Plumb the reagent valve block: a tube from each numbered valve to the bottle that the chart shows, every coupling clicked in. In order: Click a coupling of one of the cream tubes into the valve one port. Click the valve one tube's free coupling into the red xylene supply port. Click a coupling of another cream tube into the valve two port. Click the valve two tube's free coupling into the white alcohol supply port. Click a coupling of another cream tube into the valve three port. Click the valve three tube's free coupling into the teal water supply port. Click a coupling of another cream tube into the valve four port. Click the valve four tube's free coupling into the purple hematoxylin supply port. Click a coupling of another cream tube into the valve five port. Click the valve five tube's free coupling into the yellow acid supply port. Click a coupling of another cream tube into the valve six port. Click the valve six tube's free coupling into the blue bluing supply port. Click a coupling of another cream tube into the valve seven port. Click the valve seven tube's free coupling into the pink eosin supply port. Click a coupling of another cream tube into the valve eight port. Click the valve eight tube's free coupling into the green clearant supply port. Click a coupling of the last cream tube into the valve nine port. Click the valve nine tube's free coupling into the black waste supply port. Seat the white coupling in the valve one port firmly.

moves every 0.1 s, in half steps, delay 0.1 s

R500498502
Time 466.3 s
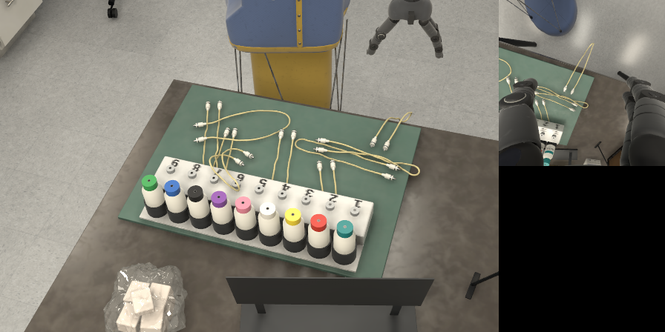C550 R578821610499600500600501492152t500408677i515590678m485590678e469718618

R500494502
R500486502e500490498
R500476502e500478498
R501464504e500468498
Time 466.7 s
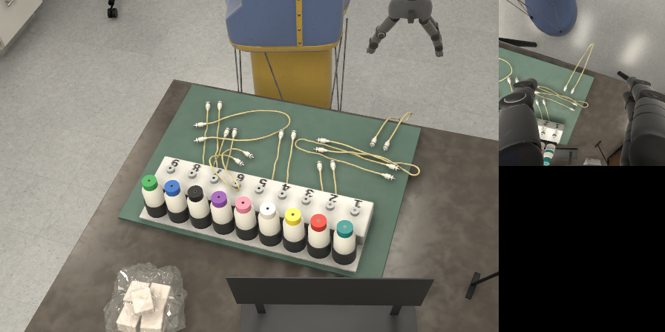C550 R578819610499600500600501492152t500408677i515590678m485590678e469717618

R501456504e500462498
R500446502e500456500
R500446502e498456502
R500456502e500462500
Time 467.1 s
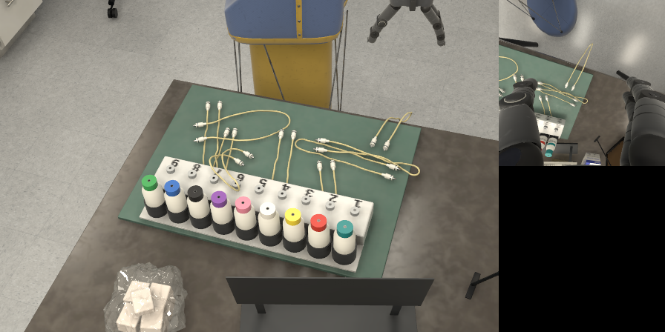C550 R578809610499600500600501492152t500408677i515590678m485590678e469709618

R500462502e500464498
R500460502e500462498
R500460502e501462496
R501456504e500460498
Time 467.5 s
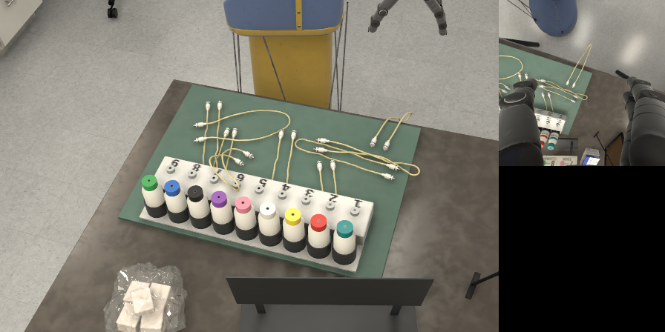C550 R578800610499600500600501492152t500408677i515590678m485590678e469699618

R501458504e500462498
R500458502e500464498
R500462502e499466496
R500458502e498462498
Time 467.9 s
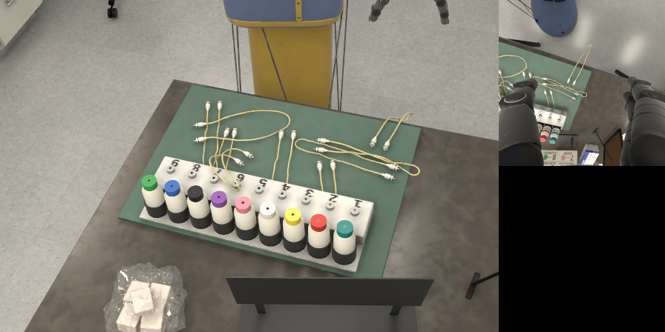C550 R578791610499600500600501492152t500408677i515590678m485590678e469690618

R500458502e500462498
R500458502e500462498
R501458504e500462498
R501460504e501464496
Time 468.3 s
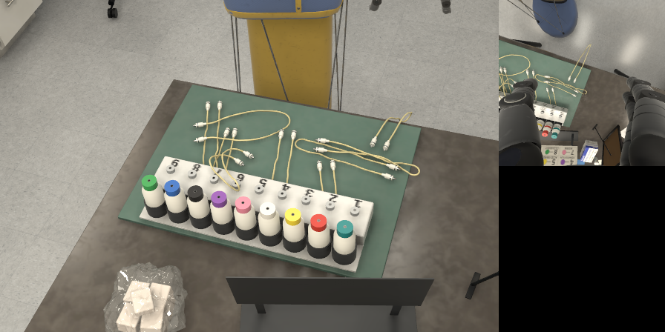C550 R578782610499600500600501492152t500408677i515590678m485590678e469682618

R500462502e501464496
R500468502e499466494
R500476502e501474494
hold
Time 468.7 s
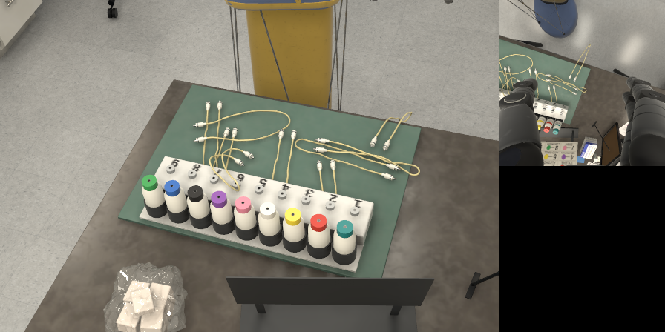C550 R578775610499600500600501492152t500408677i515590678m485590678e469673618

hold
hold
hold
hold
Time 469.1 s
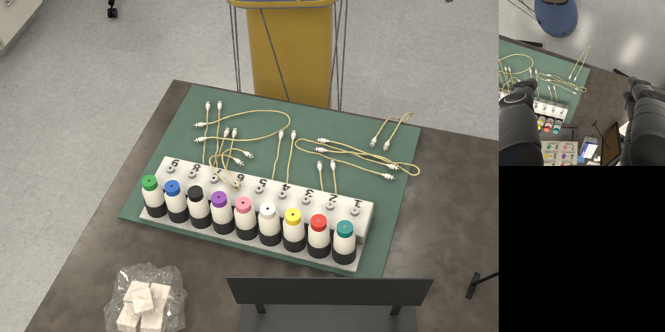C550 R578774610499600500600501492152t500408677i515590678m485590678e469672618

hold
B497504500
B491512499
B485521499
B479530499
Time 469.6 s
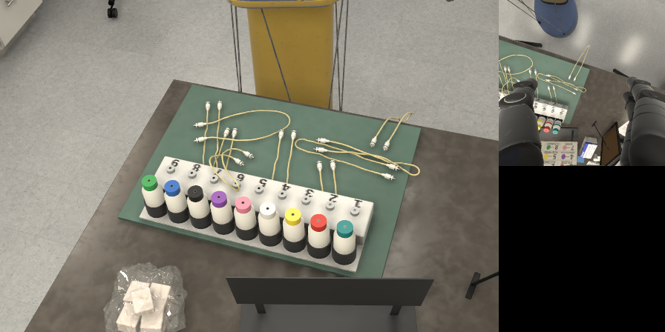C550 R579774611500600500600500492152t500408677i515590678m485590678e471672619

R511498507 B473537498
B468544498
B464548498
B462551498
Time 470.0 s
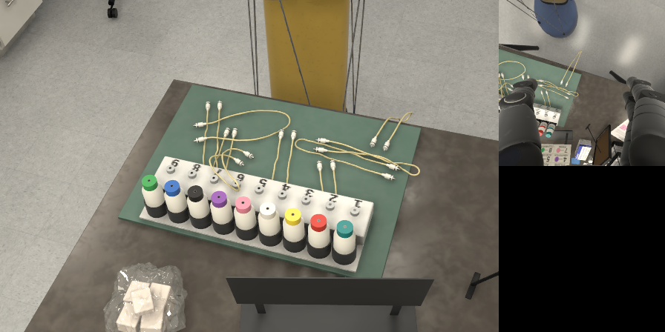C550 R599774623499600500600501492152t500408677i515590678m485590678e494671633

B462552498
B464550498
B466548498
B469543498
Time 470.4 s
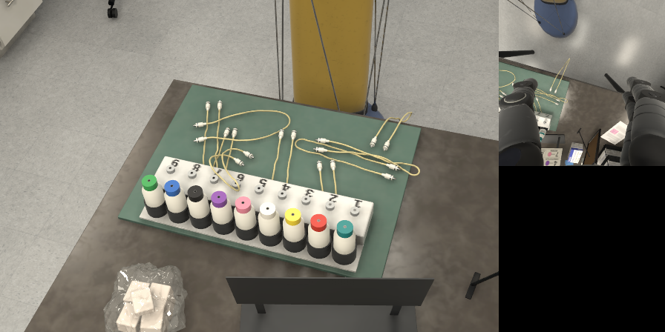C550 R622774637499600500600501491152t500408677i515590678m485590678e516672647

B473536498
B479528499
B486519499
B493510500
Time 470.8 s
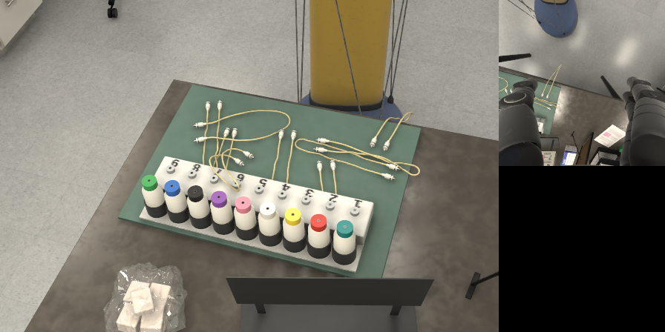C550 R638774646499600500600501491152t500408677i515590678m485590678e529672656

hold
hold
hold
hold
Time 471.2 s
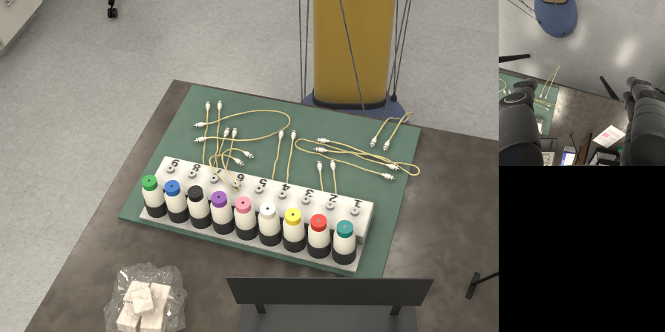C550 R638774646499600500600501491152t500408677i515590678m485590678e530672656

R503498506
R502498504 E488498
E462493
E430487
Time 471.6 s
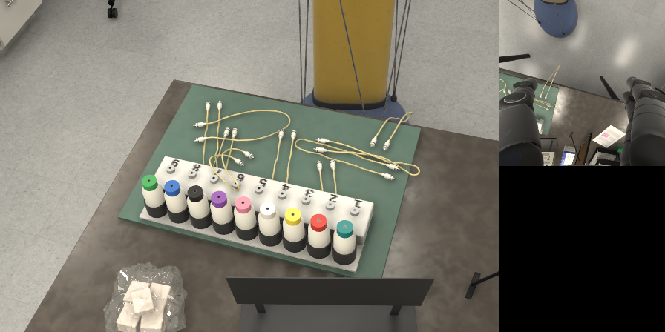C550 R639774647499600500600501491152t500408677i515590678m485590678e530672656

E407483
E403482
E421485
E452491
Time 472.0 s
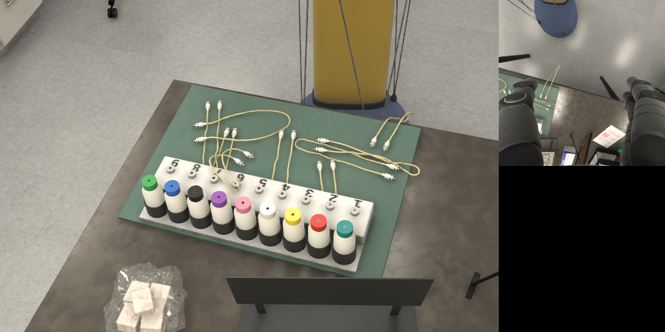C550 R638774646499600500600501491152t500408677i515590678m485590678e530672656

hold
hold
hold
hold
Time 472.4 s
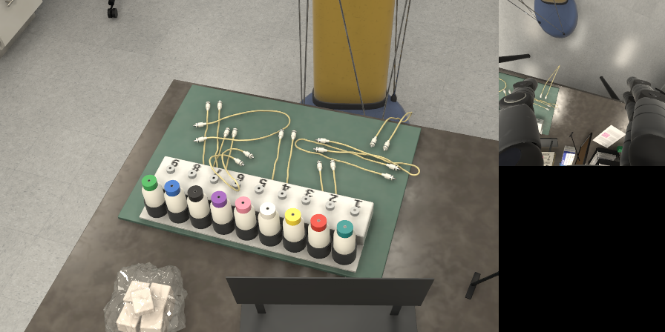C550 R638774646499600500600501491152t500408677i515590678m485590678e530672656

hold
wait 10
R494502496t500506500i500494500m500494500e494496502
R486506489t500512500i500488500m500488500e490490507
R482508484t500511500i500489500m500489500e484486509
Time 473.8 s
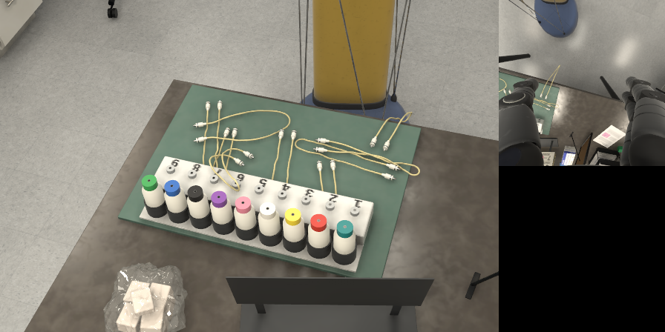C550 R637775645499600500600501491146t500415677i515583679m485583679e529670657

R479508481t500509499i500490499m500490499e484492503
R477510477t500507499i500490499m500490499e479502492
R474514474500502500500t500506500i500489500m500489500e477510486
R470518472500504500500t500506500i500488500m500488500e475512483
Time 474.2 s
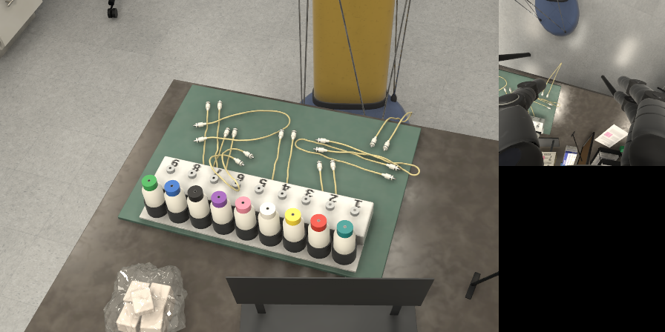C550 R632778639499600500599501490122t500426677i515570678m485570678e524670657

R467520469500504500500t500507500i500488500m500488500e472514482
R465522465500506500500t500508500i500488500m500488500
R462524462500508500500t500508500i500488500m500488500
R460524458498510501500t500508500i500488500m500488500
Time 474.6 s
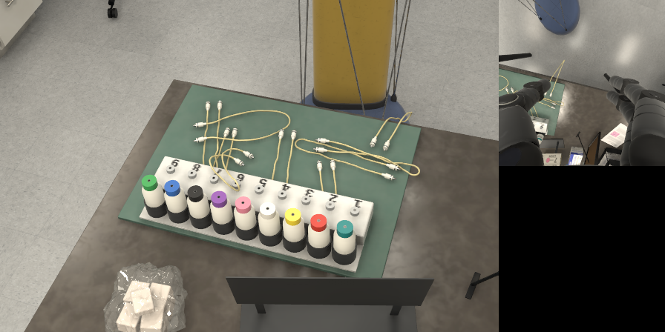C550 R625783632499600500599501486101t500433677i515557678m485557678e520672653

R460526458498510501500t500509500i500488495m500488495
R461528460500512500500t500510500i500488489m500488489
R461528460500512500500t500510500i500487483m500487483e473518483
R461528460499510503500t500509500i500489487m500489487
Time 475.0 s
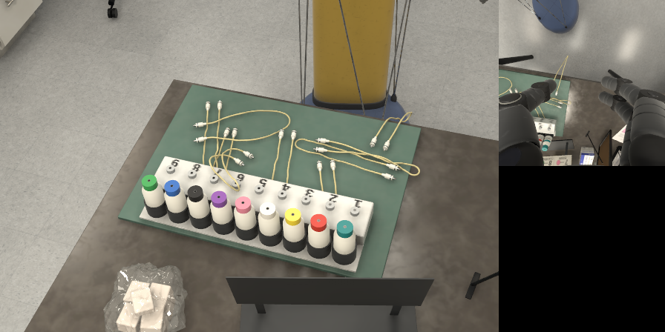C550 R616789623499600501598501478073t500444677i515540670m485540670e512677649

R461526460499510503500t500512492i500489493m500489493
R461530460498512501500t500512487i500490498m500490498
R464532461500512500500t500512484i500494500m500494500
R463532460500510500500t500511489i500495500m500495500
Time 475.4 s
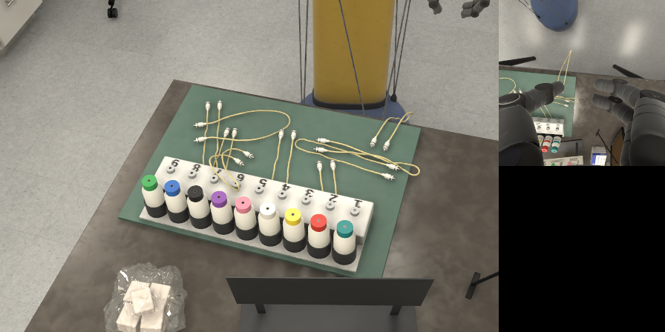C550 R607796613499600501595501470045t500460667i515527660m485527660e506681645

R461532460498510501500t500509494
R463532464498510501500t500507498e481520486
R464532463499510503500t500505500
R464532463499510503500t500505500
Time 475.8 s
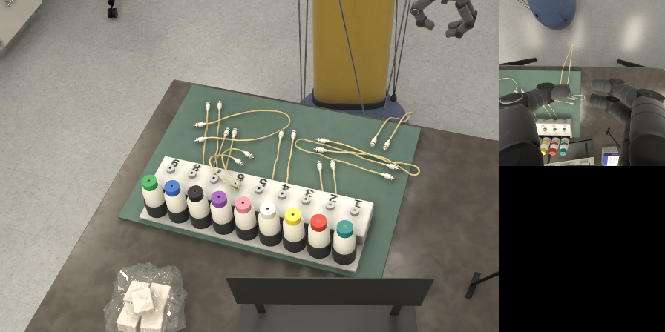C550 R597804603498600501592502462030t500471658i515523660m485523660e500687641

R464536463500510500500
R466536462500512500500
R465538461498512501500t500501500
R464538463498510501500e485526485
